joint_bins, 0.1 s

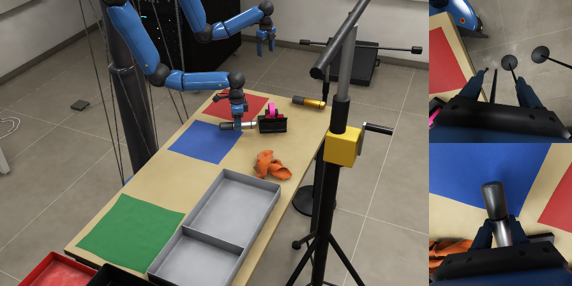R joints -19 14 80 0 -94 -8, 501 -74 69, 0 0 -100, -45 89 -1, 38. L joints 37 11 101 0 -112 -60, 411 461 161, 0 0 -100, 40 92 0, 70. Torso joints 845. Base. Camera 1190 -1476 1165, -40 69 -60, 89 46 -6

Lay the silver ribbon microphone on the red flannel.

122 123 135 127 127 123 86 125 120 135 127 129 119 179 128 128 128 128
